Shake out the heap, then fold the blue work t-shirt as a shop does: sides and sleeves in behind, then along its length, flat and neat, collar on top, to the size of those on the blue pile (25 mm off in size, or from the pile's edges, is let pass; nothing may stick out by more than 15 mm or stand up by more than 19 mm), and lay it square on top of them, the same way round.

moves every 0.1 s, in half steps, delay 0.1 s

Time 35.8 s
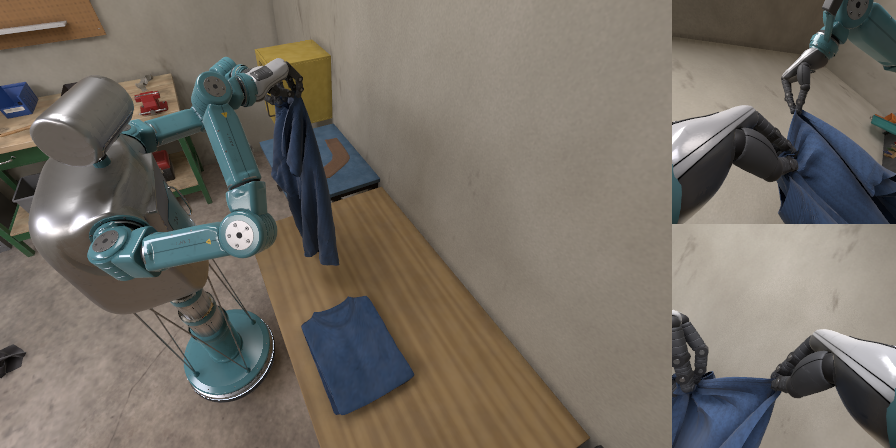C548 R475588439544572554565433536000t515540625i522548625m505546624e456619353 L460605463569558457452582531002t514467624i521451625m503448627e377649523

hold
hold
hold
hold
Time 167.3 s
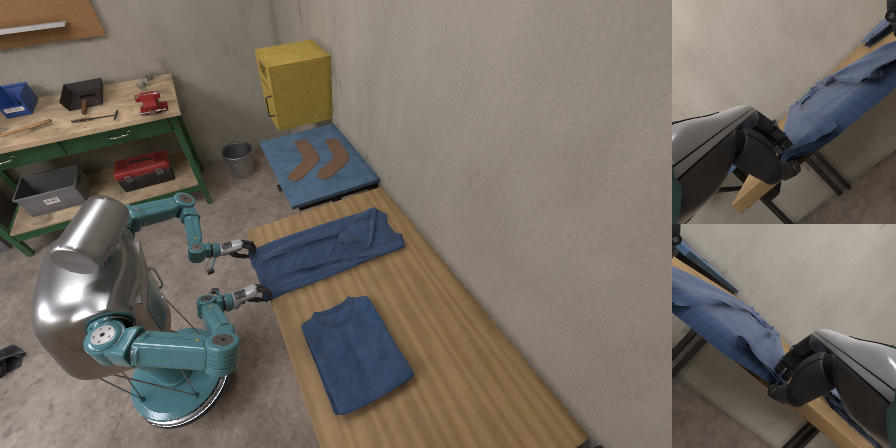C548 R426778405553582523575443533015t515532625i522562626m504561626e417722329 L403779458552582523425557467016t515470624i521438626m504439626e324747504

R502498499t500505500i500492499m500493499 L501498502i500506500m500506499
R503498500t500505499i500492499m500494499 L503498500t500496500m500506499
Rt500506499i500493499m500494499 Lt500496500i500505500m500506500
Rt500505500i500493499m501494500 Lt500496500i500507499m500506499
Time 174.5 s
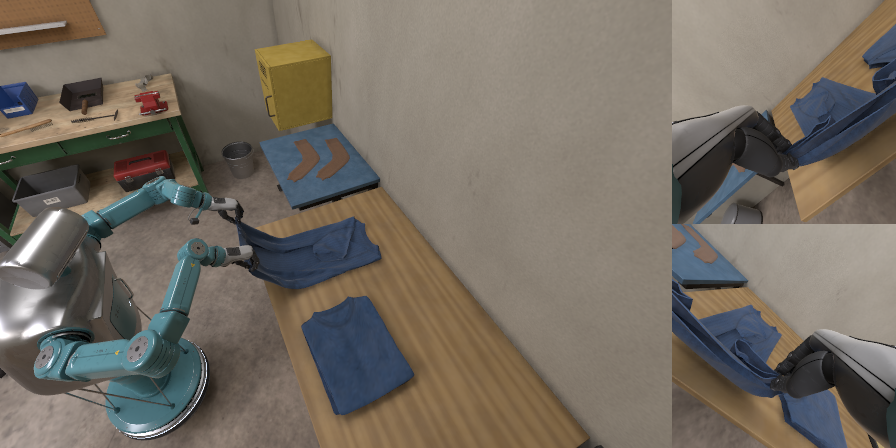C548 R426722404516598507590483539000t516540625i522552626m504544624e389687318 L403723458516598507410517461000t515464625i521450626m504450625e320709487

L500498503500500500500
R500500500
hold
hold
L500500500
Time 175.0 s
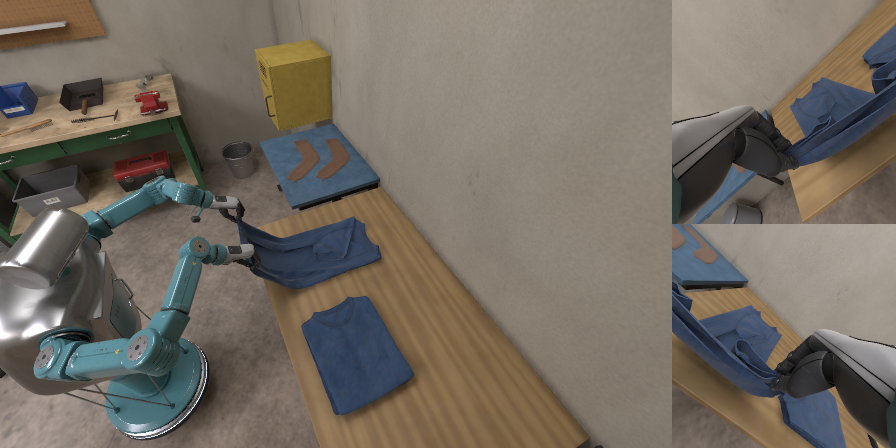C548 R426722404516598507590482539000t516540625i522552626m504544624e389687318 L403722458516598507410517461000t515464625i521450626m504450625e320709487

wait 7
B503500500
B510500500
B520499500
B530499500
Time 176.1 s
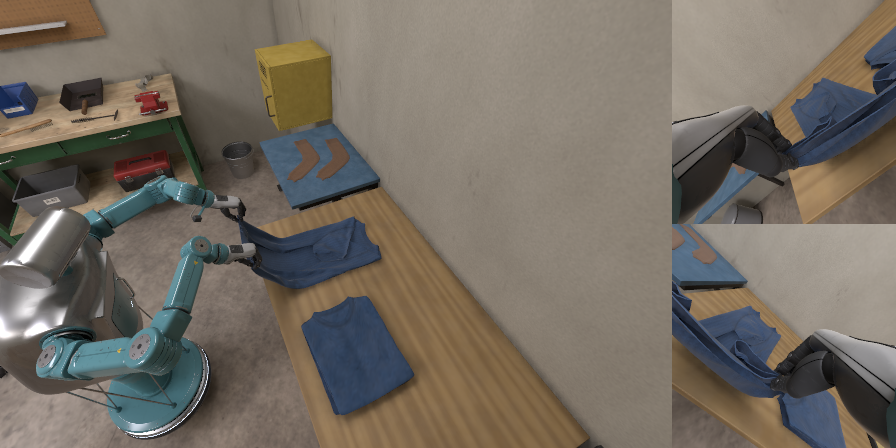C548 R430722406516598507590482539000t516540625i522552626m504544624e393687320 L406722460516598507410518461000t515464625i521450626m504450625e324709489

B538499499
B546499499
B553499500
B558498500
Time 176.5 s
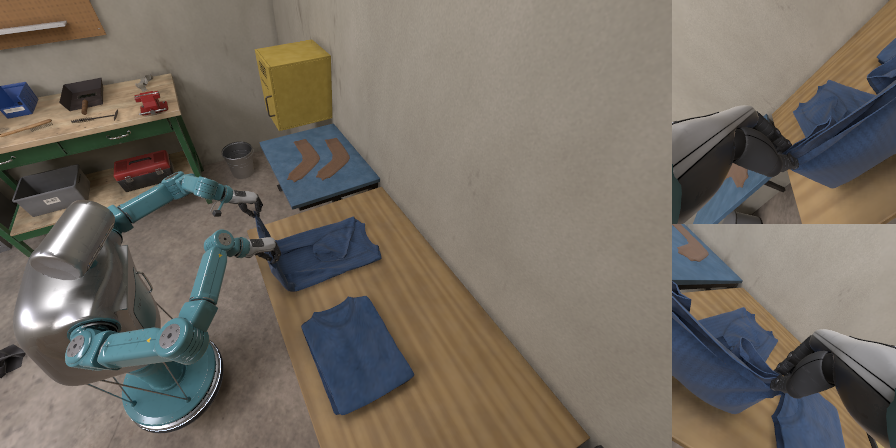C548 R445722412516598507590482539000t516540625i522552626m504544624e405687325 L422722466516598507410517461000t515464625i521450626m504450625e337709494

B562498499
B565498499
B566498499
B566498499
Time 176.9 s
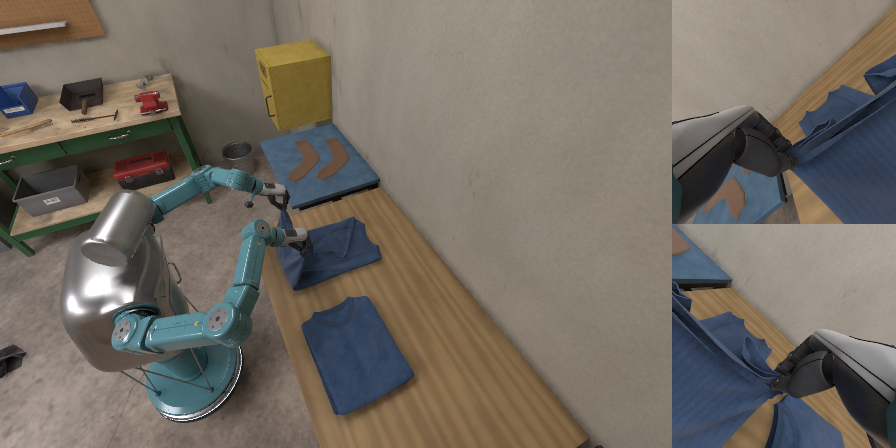C548 R472722422516598507590482539000t516540625i522552626m504544624e431687335 L449722476516598507410517461000t515464625i521450626m504450625e363709504

B565498499
B562499500
B558499500
B552499499
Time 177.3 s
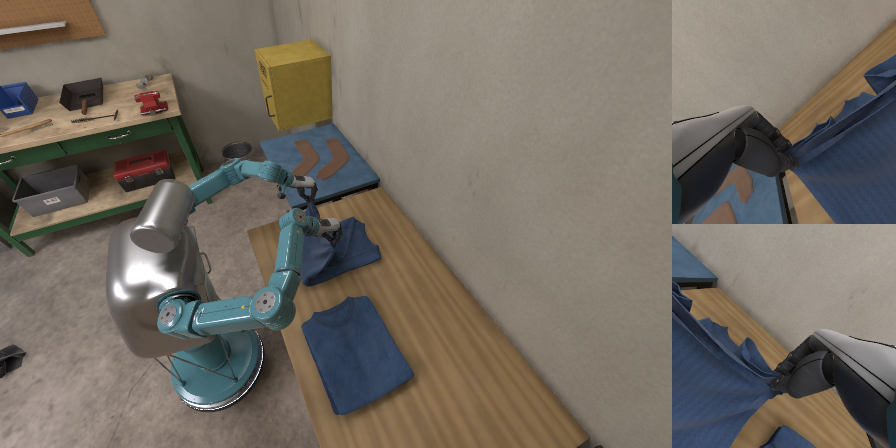C548 R499722433516598507591482539000t516540625i522552626m504544624e457687345 L475722487516599507409517461000t515464625i521450626m504450625e390709515

B545498499
B537499500
B529499500
B520499500
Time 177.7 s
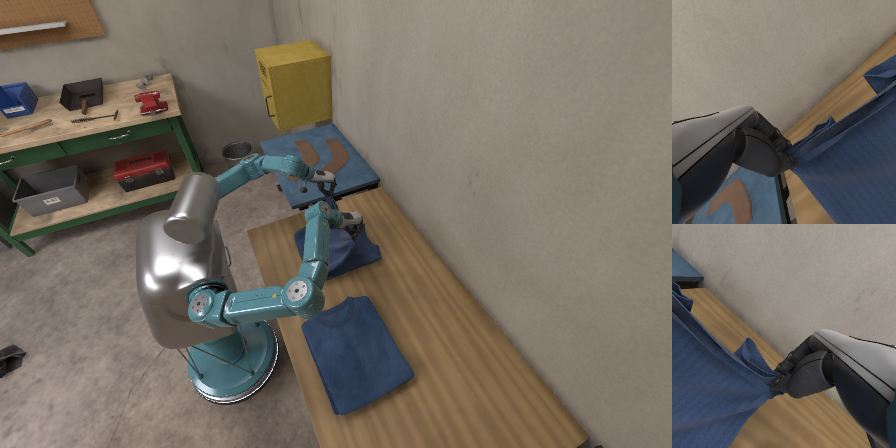C548 R516723440516598507591483539000t516540625i522552626m504544624e477687353 L493723494516599507409517461000t515464625i521450626m504450625e409709523

B511500500
hold
hold
hold
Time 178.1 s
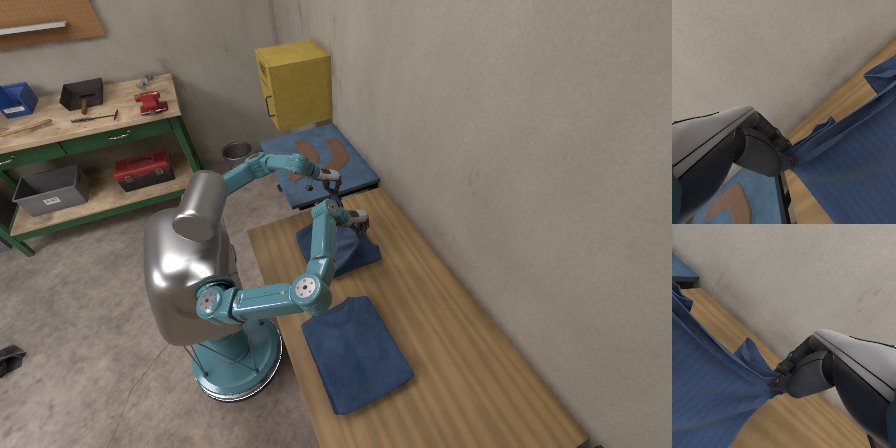C548 R520722441516598507591482539000t516540625i522552626m504544624e482687355 L497722496516598507409517461000t515464625i521450626m504450625e415709525

hold
hold
hold
hold
hold
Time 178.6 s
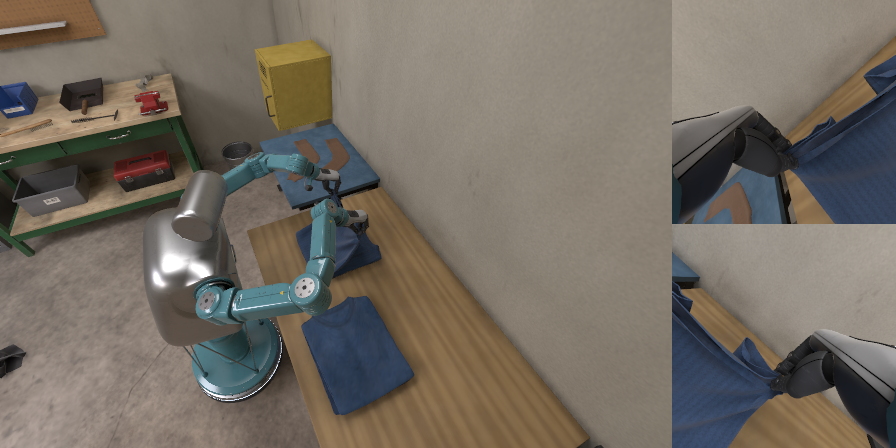C548 R520722441516598507591482539000t516540625i522552626m504544624e482687355 L497722496516598507409517461000t515464625i521450626m504450625e414709525

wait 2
R501502502 L501502502
R511518504500500503500 L511518504500500503500
R520536507498500504500 L522536509498500504500
R527546509496500505500 L526544510496500505500
R526544510496500505500 L523544510498500504500
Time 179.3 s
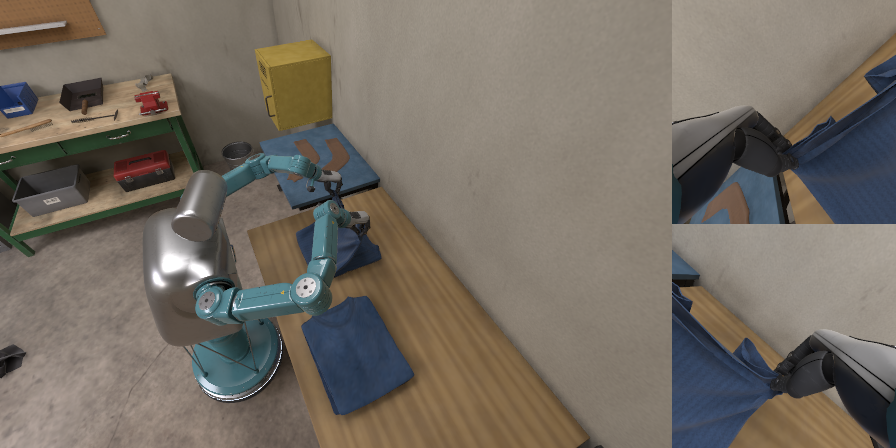C548 R522726442515599507591484539000t516540625i522552626m504544624e482689356 L499726496514599506409516461000t515464625i521450626m504450625e415710524

R523542510498500504500 L522542509498500504500
R522542506498500504500 L522542509498500504500
R522542506498500507500 L522542509498500504500
R520540507 L519542508499500506500
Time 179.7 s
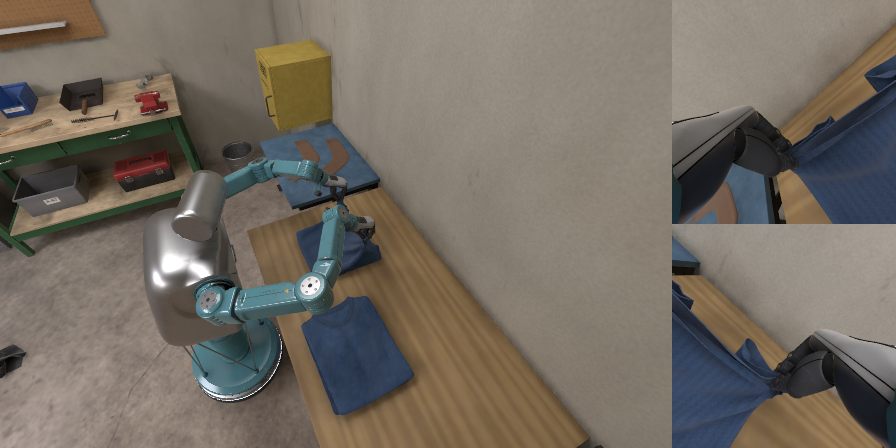C548 R527735444511599504591488539000t516540625i522552626m504544624e484694360 L504735498511599505409512461000t515464625i521450626m504450625e417714523

R518540507498500504500e503514518 L517540509498500507500
R515540506498500504500e502512516 L516538508496500505500
R515538506499500506500 L515540506498500504500
R515540506498500507500 L515540506498500504500
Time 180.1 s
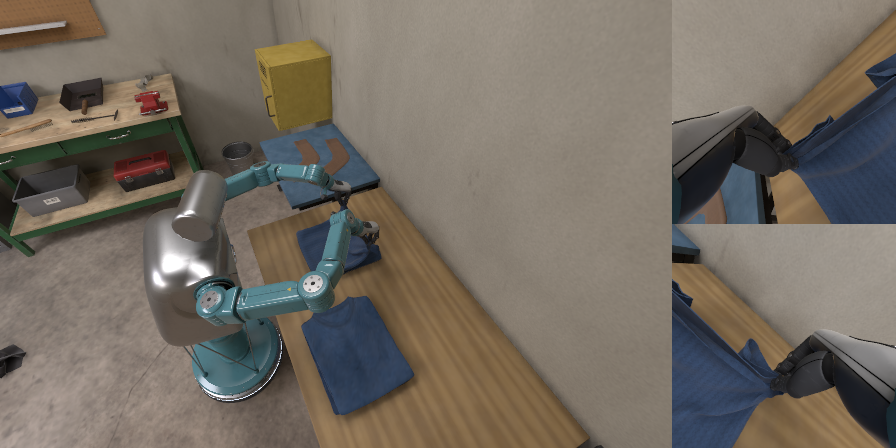C548 R531744445507600503592493539000t516540625i522552626m504544624e485698363 L507744500506600503408507461000t515464625i521450626m504450625e419718521

R515540506496500505500 L515538506498500504500
R512538506498500504500 L512538506496500505500
R511536504498500504500 L511536504496500505500
R511534504498500504500 L511534504498500504500
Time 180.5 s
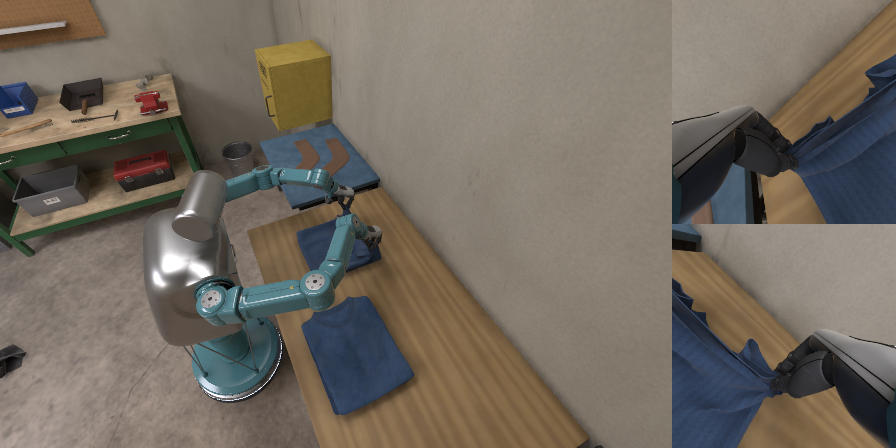C548 R534753446502600501592498539000t516540625i522552626m504544624e485703367 L510753501502600501408502461000t515464625i521450625m504450625e420721518

R510532503498500504500 L509532505499500506500
R510530503498500504500 L508532504499500506500e505504491
R507528502498500504500 L507528502498500504500e505502494
R505528504498500504500i495470484 L505526504498500504500
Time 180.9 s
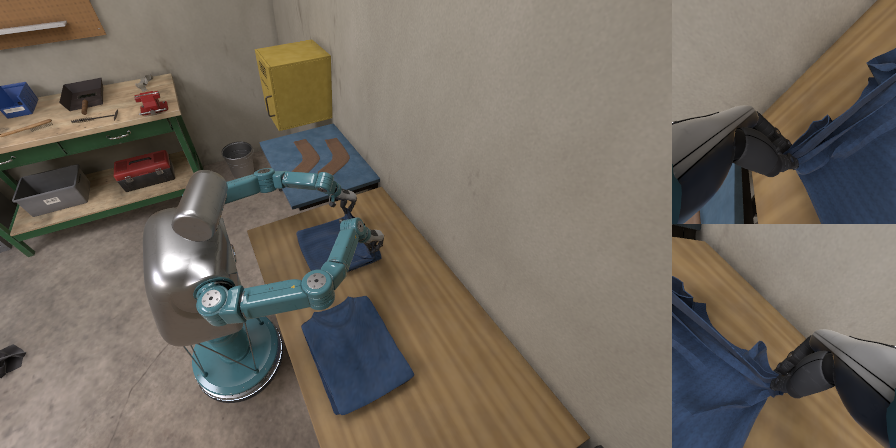C548 R536759447499600500592501539000t516540625i522552626m504544624e485706370 L512759502499600500408499461000t515464625i521450625m504450625e422723516

R505526504498500504500 L505526504498500504500
R507526502496500505500 L507526502498500504500
R506524501498500504500 L506524501498500504500
R504522502498500504500 L504522502498500504500
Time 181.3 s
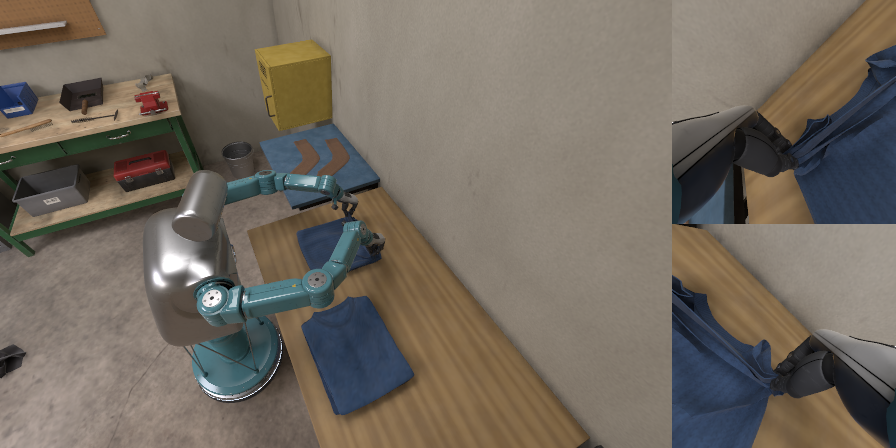C548 R537765448496600498592505539000t516540625i522552626m504544624e485709373 L513765503496600498408495461000t515464625i521450625m504450625e423724514

R503514500500500503500
L500504500
hold
hold
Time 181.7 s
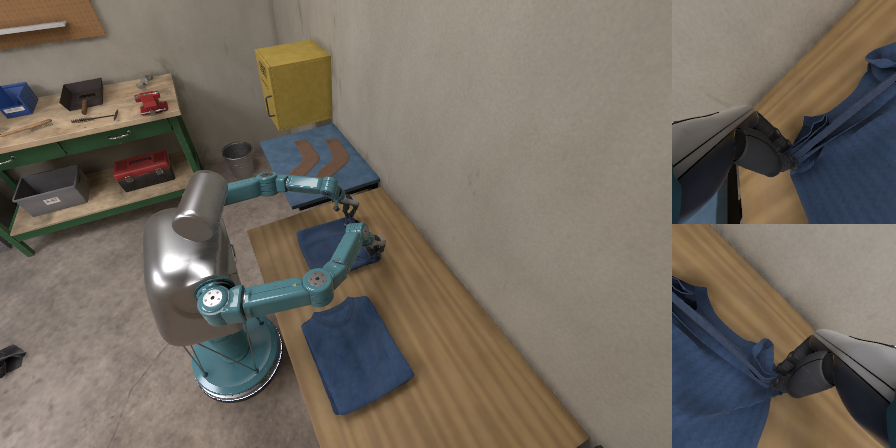C548 R537768448494600497592507539000t516540625i522552626m504544624e485711374 L514768503494600497408493461000t515464625i521450625m504450625e424725513

hold
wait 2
R488478494e502480486 L489480496502500499500
R477456490502500496500e503466468 L477458490502500496500
R469444486502500493500 L469446486501500494500
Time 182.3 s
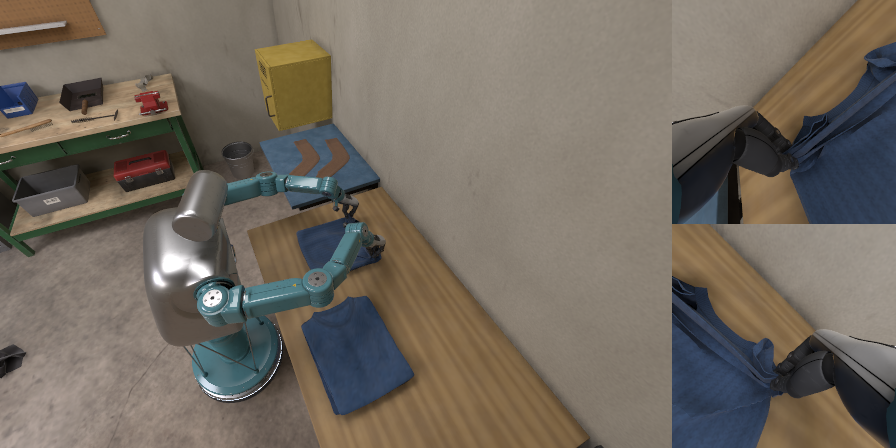C548 R536765447494600498592506539000t516540625i522552626m504544624e485708371 L512765502495600498408494461000t515464625i521450625m504450625e422724515

R466446486 L466446486502500496500
R465448487500500497500 L466446486502500496500
R463446485502500496500 L463446485502500496500
R459444483502500493500 L459444483502500496500
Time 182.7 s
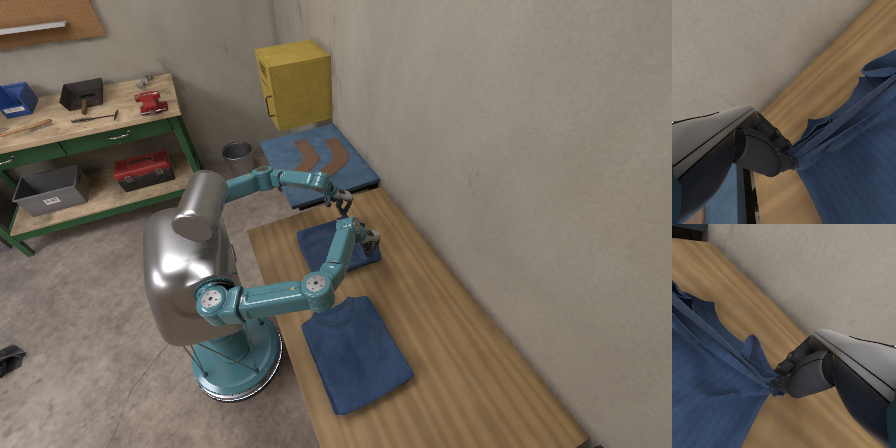C548 R529754444498600499592502539000t516540625i522552626m504544624e485701363 L505753499499600499408499461000t515464625i521450625m504450625e418721521

R457442480502500493500 L457442483502500493500
R454440480502500493500e493462465 L453440481504500492500e480474523
R450436481504500492500e490460465 L450438478504500492500
R446436479504500492500e489462466 L447436477504500492500
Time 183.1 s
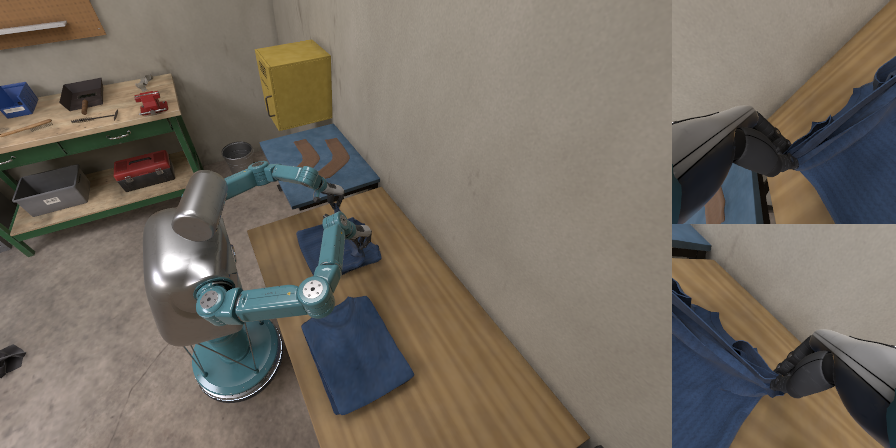C548 R521743441504600501592496539000t516540625i522552626m504544624e484696358 L497743496504600502408504461000t515464625i521450625m504450625e415718525

R445438477504500492500 L445438477504500492500
R443440476503500490500 L442438477504500492500
R443444476503500490500 L442444477504500492500
R442450477504500492500 L443450476504500492500
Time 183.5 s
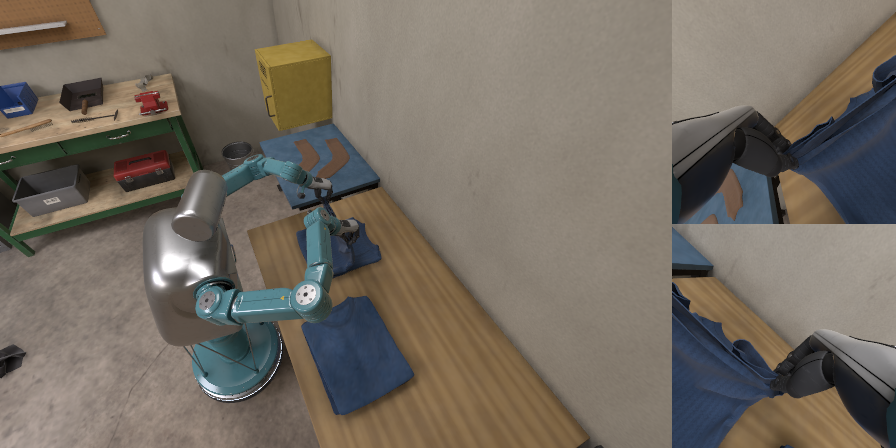C548 R508728436512599505591487539000t516539625i522552626m504544624e481687349 L484728490512599505409513461000t515464625i521450625m504450625e410712529

R442456477502500493500 L443456476504500492500e484464512
R438462475502500493500 L438462475504500495500e477446515
R434466473501500494500e483470481 L434466473502500496500e473440514
R430468471502500496500e481468482 L430468471502500496500e470436510
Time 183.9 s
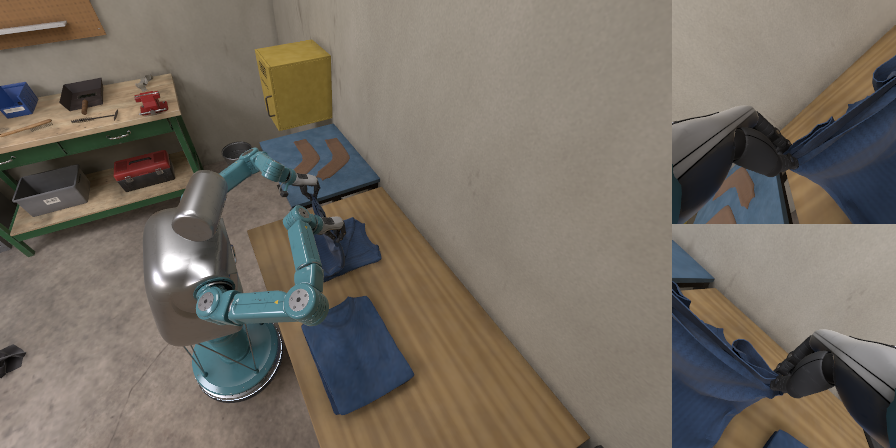C548 R495719430518598508590481539000t516539625i522552626m504544624e478682344 L472719485518598508410519461000t515464625i521450625m504450625e406702531

R430470471502500496500e483470485 L430470471502500496500e469432509
R436476473501500494500m501490493e484474489 L435476474502500496500e468442502
R446482479501500494500 L446480479502500496500e476450501
R465490487 L466490486502500496500e483466498
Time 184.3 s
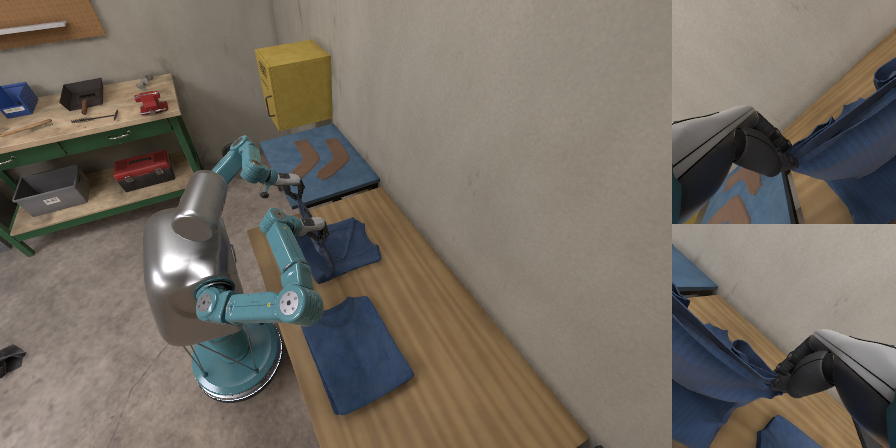C548 R481713425522597509589476538000t516540625i522552626m504544624e475676342 L458713480522597509411524462000t515464625i521450625m504450625e400690532

R484500495500500497500m501489493 L484500492e487478500
R497518500 L499516498e488486501
R507532502t504542477 L505532504e488494504
R511538504 L509538505e495508506
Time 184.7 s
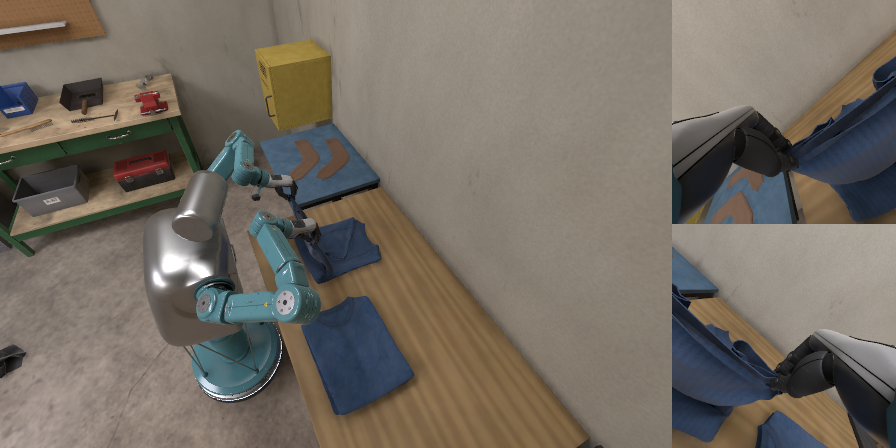C548 R478714424524597510589474538000t517539625i522552626m504544624e475677342 L455715478523597510411526462000t515464625i521450625m504450625e397686533

R515540506500500503500 L515540506e503520508
R520538510498500504500 L522536509498500504500e505524504
R526532510498500507500 L526532510498500507500e505522506
R533528513498500507500 L533530513498500507500e506522505
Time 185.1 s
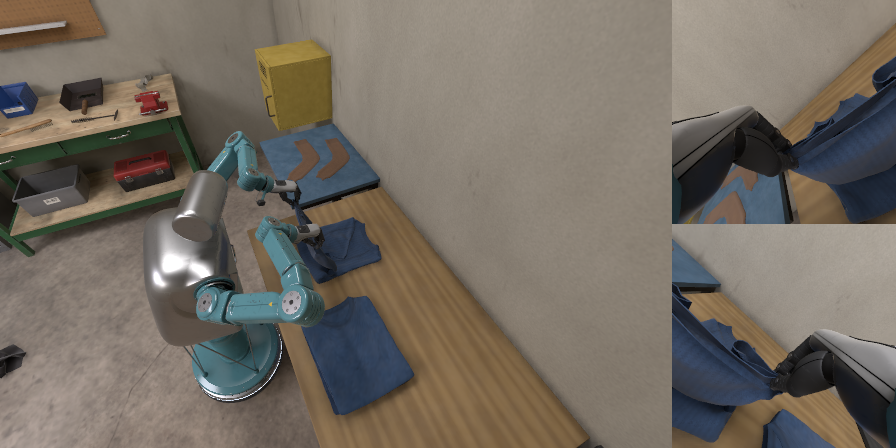C548 R482723425522597509589477538000t517540625i522552626m504544624e478681343 L458723480521597509411523461000t515464625i521450625m504450625e398691534

R539528515498500507500 L539528515496500505500e508522501
R547530519498500507500 L547528519498500507500e510522503
R554528521498500507500 L553526523498500507500e510518500
R558524523498498507500 L558524523498500507500e514524499
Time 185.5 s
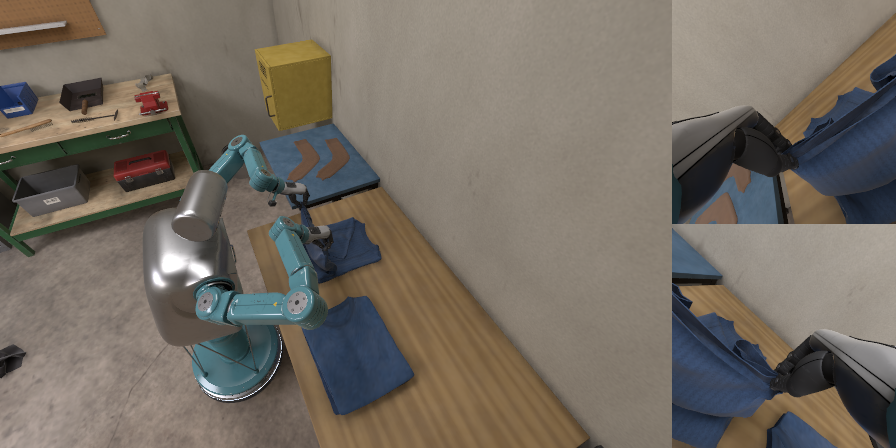C548 R490729429516598507591482539000t517540625i522552626m504544624e480686345 L467729483516598508410518461000t515464625i521450625m504450625e401695533

R557520522496498505500 L558522523496502505500e516524495
R538514514498500504500 L538514516e510518497
R515504506 L515504506500500500500t506457477m501515492
hold
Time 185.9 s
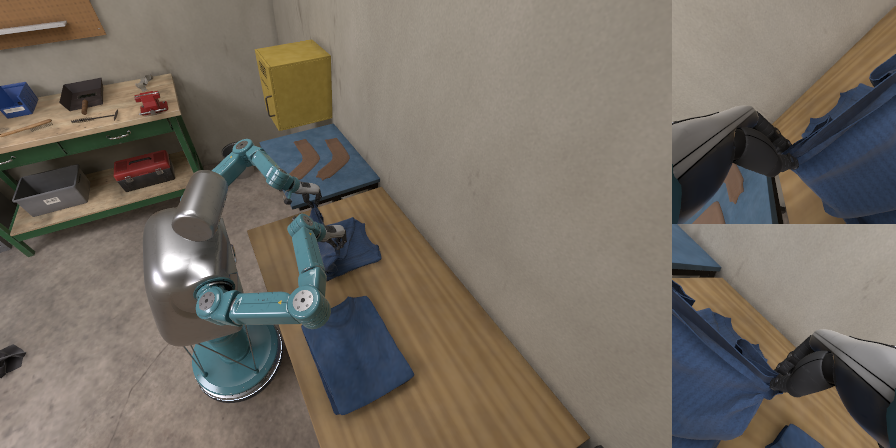C548 R500732432512599505591487539000t517540625i522552626m504544624e481688347 L477733487512599506409514461000t515464625i521450625m504450625e403698533

hold
Li496528484
hold
hold
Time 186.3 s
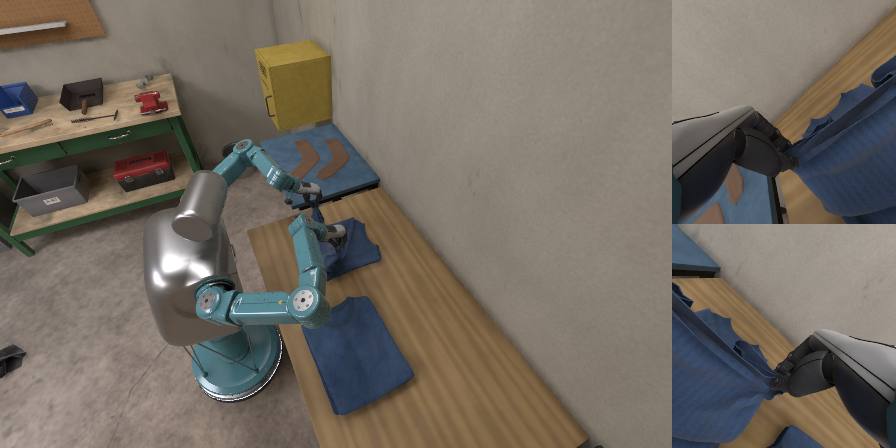C548 R500732432513599505591486539000t517540625i522552626m504544624e481688347 L477733487513599506409514461000t515464625i521450625m504451626e403698533

Lt505456476
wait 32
R485468494500500503500 L485468494497500502500
R472436486498500504500 L470436488496500505500
R461424482498500504500 L459422483498500504500
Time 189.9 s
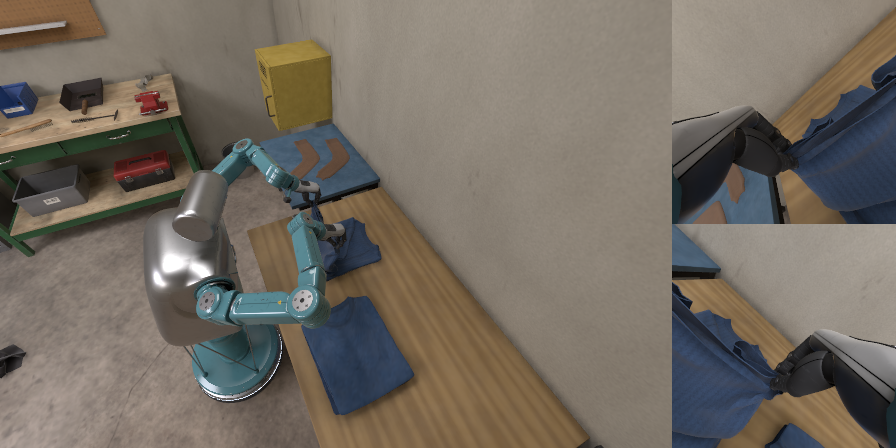C548 R497726431511599505591488539000t517540625i522552626m504544624e480686346 L474726486511599504409512461000t515464625i522450625m504451626e402695532

R457432480496500505500 L457430480499500506500
R454442480498500507500 L456442479498500507500
R450450478498500507500e481466489 L450448478498500507500
R446456476496500505500e480466490 L445456477498500507500e484458495
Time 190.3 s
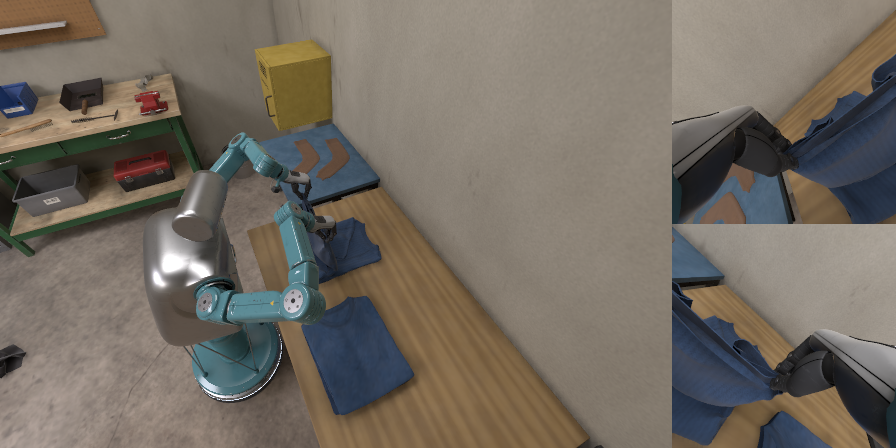C548 R487713426507600504592492539000t517540625i522552626m504544624e476679344 L464713481507600503408508461000t515464625i522450625m504451626e401688531

R442462474496500505500e481470492 L440462475496500508500e472448494
R435468472496500508500e483474491 L436468473496500508500e467446493
R431474470496500508500e483474491 L431472470496500508500e465448491
R430484471498500507500e484476492 L428484469498500507500e468460492
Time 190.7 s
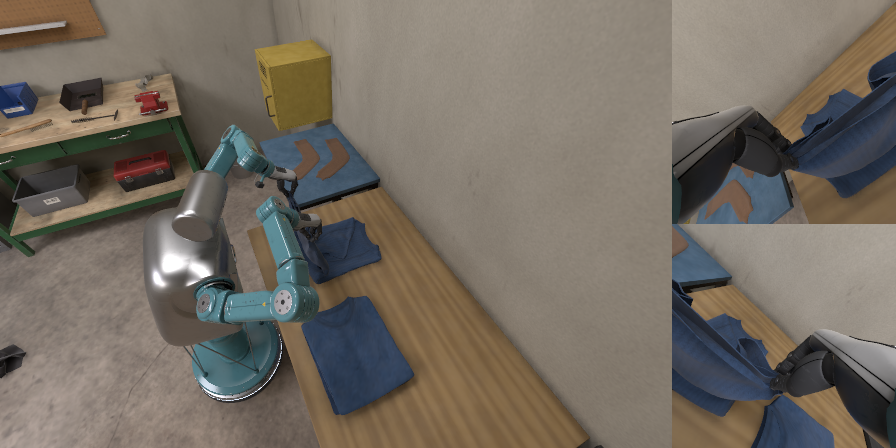C548 R475707421503600502592496540000t517540625i522552626m504544624e473674342 L452707476503600501408503461000t515464625i522450625m504451626e396679530

R430498471496500505500 L431498470496500505500
R432518471 L434518473498500504500
R439530474 L439530474
R462522484 L462522484
